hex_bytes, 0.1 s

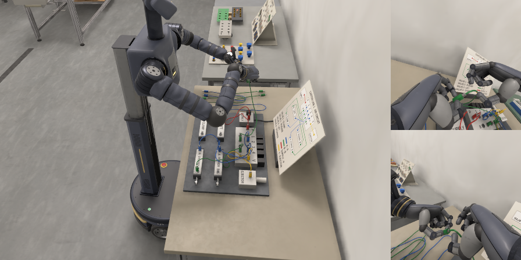R 254 1005 1559, 5 88 47, 90 -24 36, 11, tips 17 29 106, 18 65 107, 6 43 74, -10 40 66, -21 39 59. L 253 1046 1579, -8 34 -94, -100 -1 8, 2, tips 19 -34 107, 19 -57 108, 6 -45 63, -10 -43 56, -22 -42 51. Base. Camera 1250, -3 66 75, 100 4 0

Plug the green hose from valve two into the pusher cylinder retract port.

8117FC85F8107F7805E44800800800800800800800800800800800800800800800800800800800800800FFF800800800800800800800800800800800800800800800800800800
